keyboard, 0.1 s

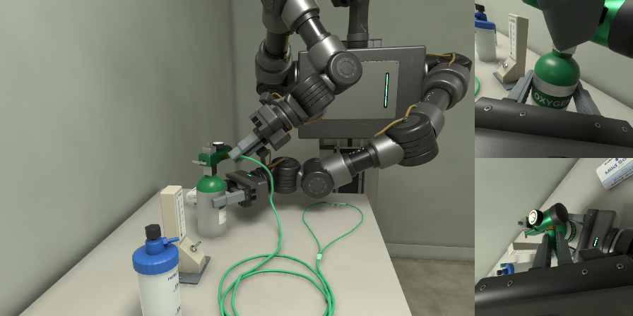R -11 208 784, -80 59 -8, 35 58 73, 11. L -73 294 763, -85 4 -52, -52 0 86, 63. Camera 1229, -1 26 97, 100 4 0

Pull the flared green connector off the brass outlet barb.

R> i2 l1 x10 L> x10
